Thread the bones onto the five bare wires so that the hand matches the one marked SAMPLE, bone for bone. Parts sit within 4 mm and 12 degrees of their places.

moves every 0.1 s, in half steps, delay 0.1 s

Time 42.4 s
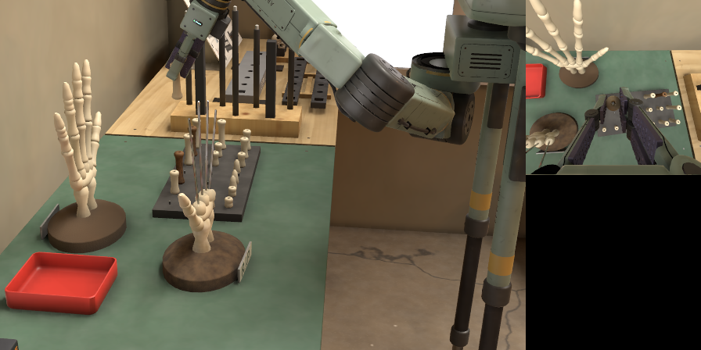C523 R460599597455587519520489597019e545591532

R503456396507504499500
R504460395504504499500
R504464395504504499500
R504468395506504501500
R505472392504504499500
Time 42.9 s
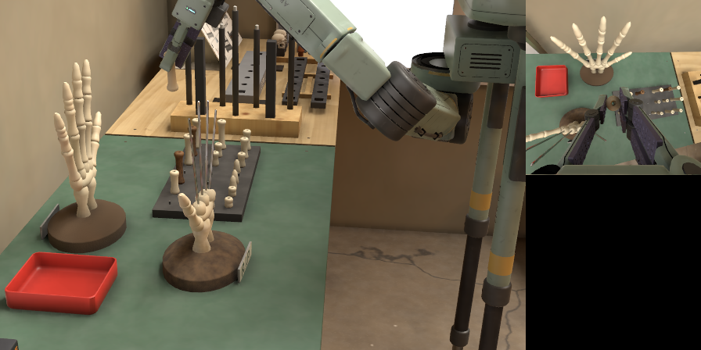C523 R461587570457586527524483595019e552593527

R506474391504504499500
R508478390504502499500
R509482394504502499500
R509488399503502500500
R510494409
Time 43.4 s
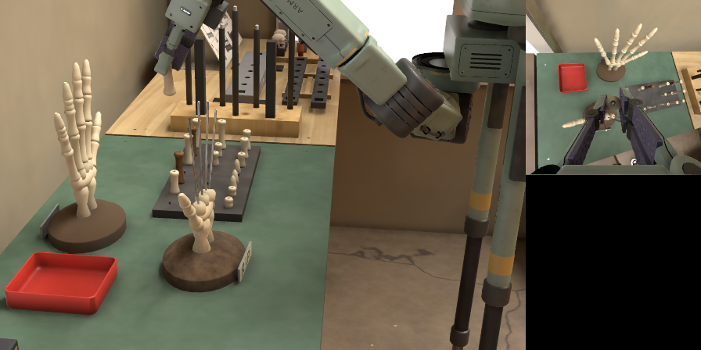C523 R463581540458585533528477593019e554591527

R512500425500500500500
R512504447
R508504471
hold
hold
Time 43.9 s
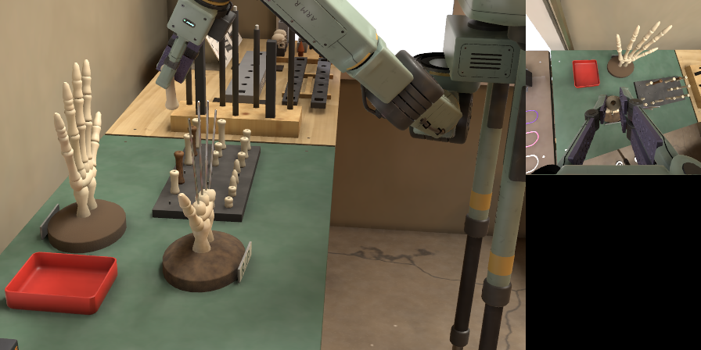C523 R466581522458584535529476593019e554589528

hold
R515502496
R529506492
R529508492
R520510497
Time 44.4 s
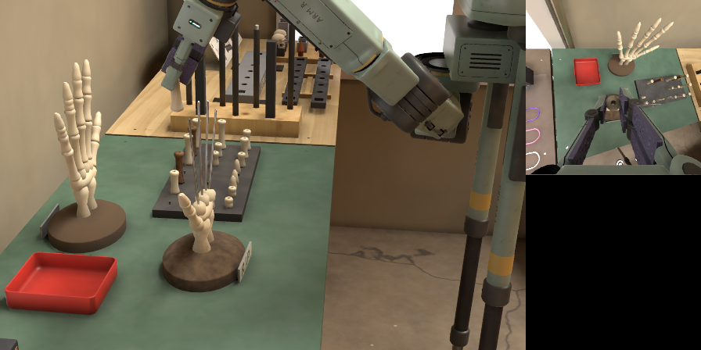C523 R469581522458584534528476593019e557590526

R510512500e518502491
R504514502e515498493
R502514503e512504493
R499520506
R501530507
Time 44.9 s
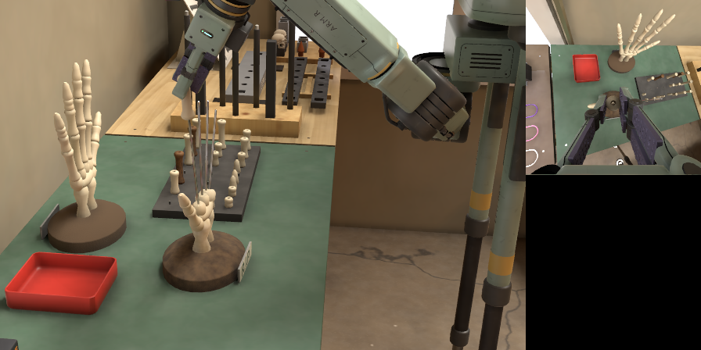C523 R472584522459584534528476593019e562592524

R503544510e525524483
R504562515e540528479
R504576518e538540478
R504588522
R506598523502502499500
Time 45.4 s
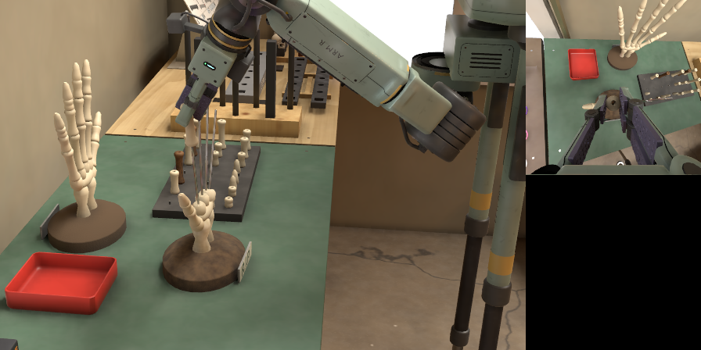C523 R473598525458584534528476593019e570600519

R504596525
R503582520
R504568518
R503550513
R502530509
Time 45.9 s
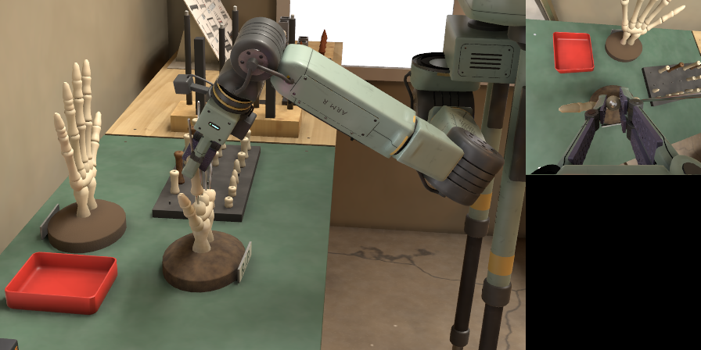C523 R474621531459584535529476593019e577615515

R498514504
R500504503
hold
hold
R500500500500500500510
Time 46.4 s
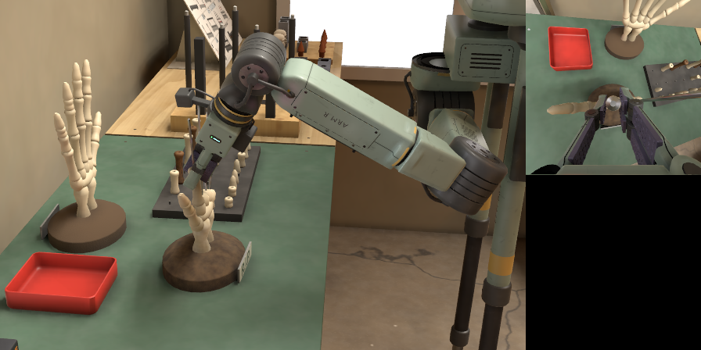C523 R474626532459584535529476593019e578618514

R500500500500500500504
hold
R500500500
R500490497
R499472493
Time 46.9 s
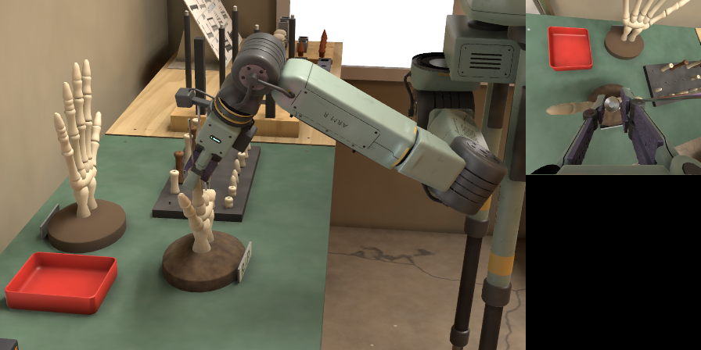C523 R474626532459584535529476593023e578618514

R499450488
R498432484
R497416480
R494402477
R493394475
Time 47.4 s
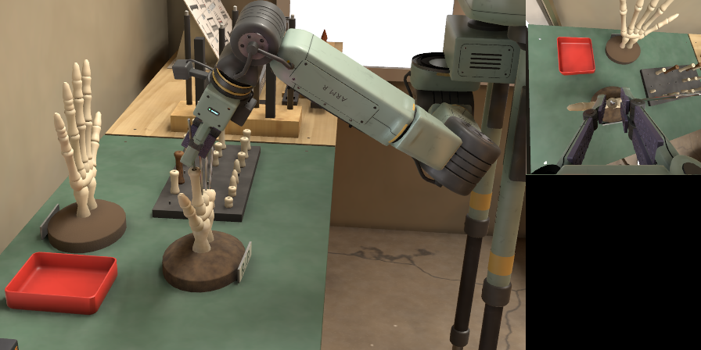C523 R474611528459584535529475593023e574609516

R494392479
R492408506
R490428549496500501500
R487460584494500502507
R486490600496500501500
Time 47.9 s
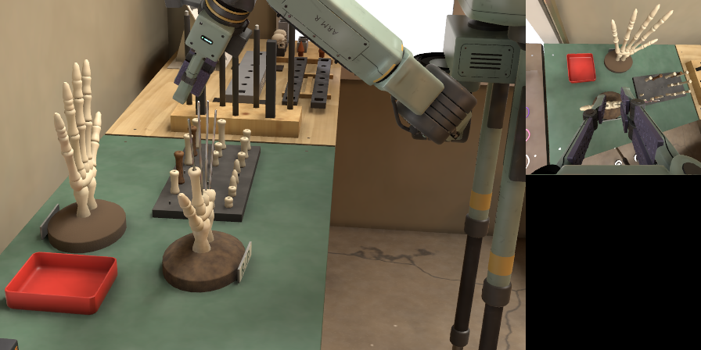C523 R472587527459584535529475593023e565591523

R487510604496502501500
R487520610496502501500
R490526607496502501500
R490530604496504501500
R490536604494504502500
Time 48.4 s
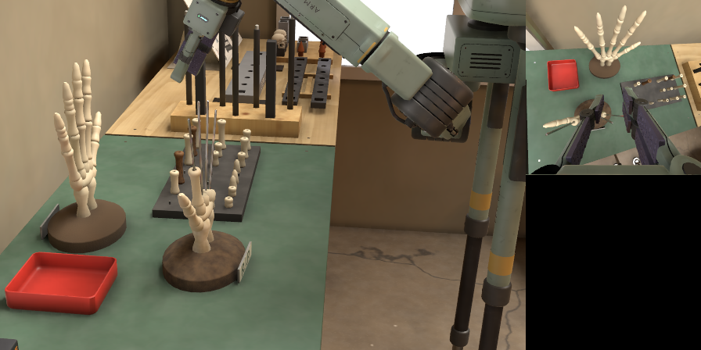C523 R469587554459586531530481594030e564590524

R490538604
R492540603496502501500
R491542601494502502500
R491546601494504502500
R491546599496504501500
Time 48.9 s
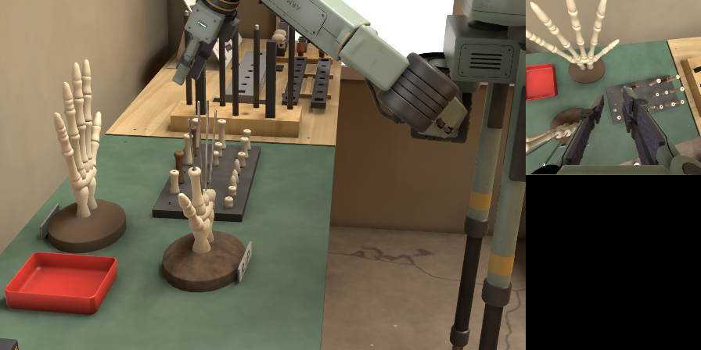C523 R466598585458587526532487594030e558589526

R492548597496502501500e444516519
R491550596494502502500e436520522
R491554599494504502500
R491554596494504502500
R493556592495502504500e436518538
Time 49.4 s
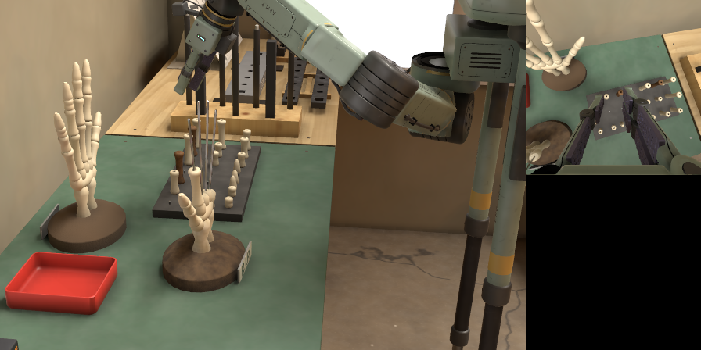C523 R464611611458588522535493593030e544589533

R492560590497502502500e431528541
R492566590496502501500e437514547
R493566585496502501500e447502549
R495568578496502501500e450506547
R494568563497502502500
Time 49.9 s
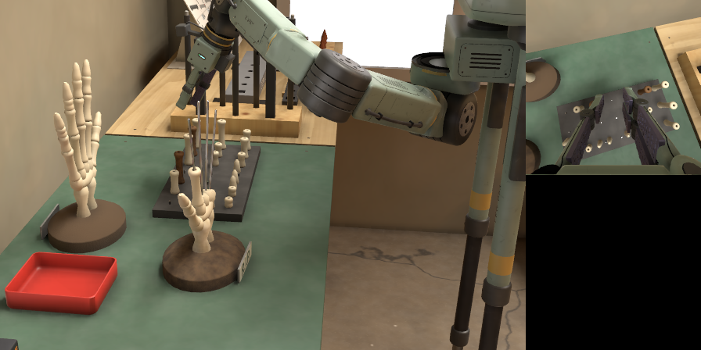C523 R462628636457588519537498593030e528592545

R495566549
R497556528
R498538514500500500500
R500518503
hold
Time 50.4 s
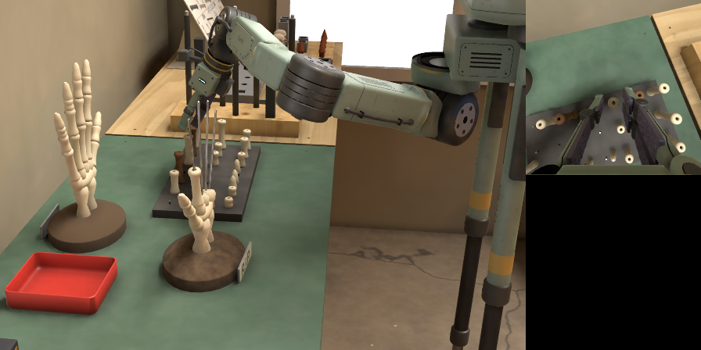C523 R461643647457588518538500593030e520596552

hold
hold
R500518500
R499536498
R497546500
